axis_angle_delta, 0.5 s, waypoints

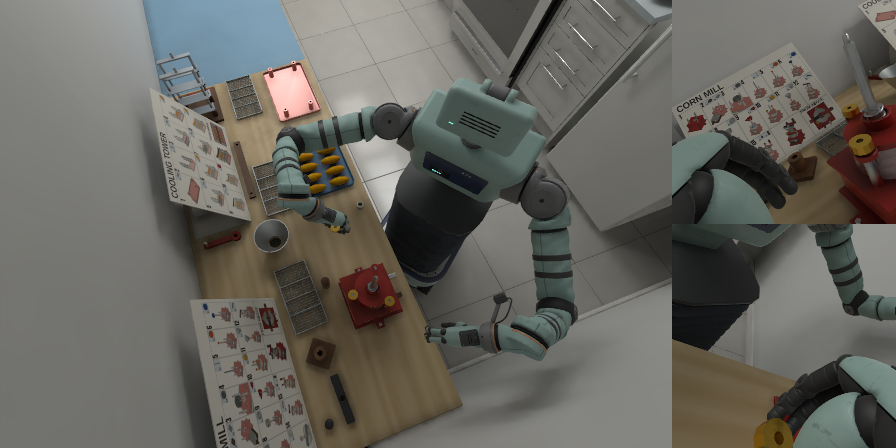R 452 -205 150, -1 -2 -100, -32 95 -1, 19, tips 14 23 105, 18 55 105, 3 55 105. L 549 160 182, -5 -42 -91, -75 62 -24, 32, tips 13 -17 105, 18 -62 105, 3 -61 105. Base. Camera 743 21 1047, -31 -24 -92, -55 83 -3

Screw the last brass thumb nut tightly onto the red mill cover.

right position: 2.7 11.4 2.7; rotation: 0.05 -0.03 1.00 14.2; gripper: 0.5; thumb: 0.1 1.0 -0.2; index: 0.0 -0.5 -0.1; middle: 0.0 -0.5 -0.2
left position: 0.0 0.0 0.0; rotation: -0.93 0.31 -0.20 0.1; gripper: 3.2; thumb: 0.0 0.0 0.0; index: 0.0 0.0 0.0; middle: 0.0 0.0 0.0
base: 0.0 0.0 0.0
